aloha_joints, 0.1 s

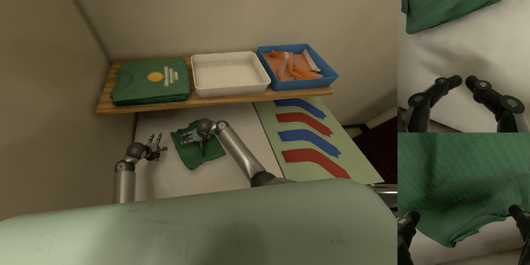R joints 14 5 -24 85 -49 -74 -16, 528 -46 844, 24 12 -96, 0 99 13, 120, tips 0 -70 145, 23 103 129, 0 68 146, -23 102 129. L joints -11 -1 8 107 -38 -71 29, 467 194 846, 36 -15 -92, -93 1 -37, 4, tips 0 12 145, 23 -102 130, 0 -10 147, -23 -103 129. Torso joints 893. Base. Head -6 59. Camera 121 -7 1604, 51 -6 -86, -11 -99 0
[-0.194, -0.026, 0.132, 1.859, -0.662, -1.245, 0.500, 0.03, 0.000, 0.012, 0.145, 0.023, -0.102, 0.130, 0.000, -0.010, 0.147, -0.023, -0.103, 0.129, 0.253, 0.096, -0.421, 1.475, -0.859, -1.299, -0.274, 0.95, 0.000, -0.070, 0.145, 0.023, 0.103, 0.129, 0.000, 0.068, 0.146, -0.023, 0.102, 0.129, 0.893, 0.000, 0.000, 0.000, -0.110, 1.025]

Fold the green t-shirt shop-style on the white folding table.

[-0.194, -0.029, 0.134, 1.861, -0.665, -1.248, 0.500, 0.03, 0.000, 0.011, 0.145, 0.023, -0.103, 0.129, 0.000, -0.010, 0.147, -0.023, -0.102, 0.129, 0.303, 0.118, -0.530, 1.425, -0.805, -1.262, -0.465, 0.95, 0.000, -0.070, 0.144, 0.023, 0.103, 0.129, 0.000, 0.068, 0.146, -0.023, 0.102, 0.129, 0.892, 0.000, 0.000, 0.000, -0.110, 1.026]
